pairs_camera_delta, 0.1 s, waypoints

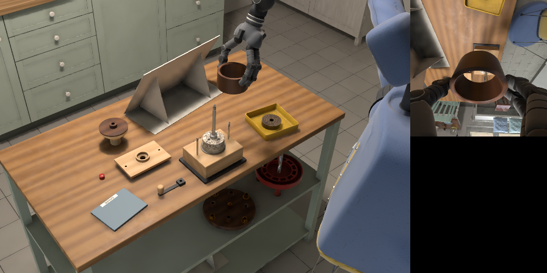R 100 -224 1726, -34 85 39, 61 52 -60, 107, tips 0 -66 177, 15 64 178, -15 63 178. Camera 2122, 1 -76 -64

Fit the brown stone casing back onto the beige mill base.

position x=-50 y=+50 z=-76 rotation rx=-0.3 ry=-0.2 rz=+0.5 grip=-14 thumb thumb_x=+0 thumb_y=+7 thumb_z=+1 index index_x=+0 index_y=-6 index_z=+0 middle middle_x=+0 middle_y=-5 middle_z=+0
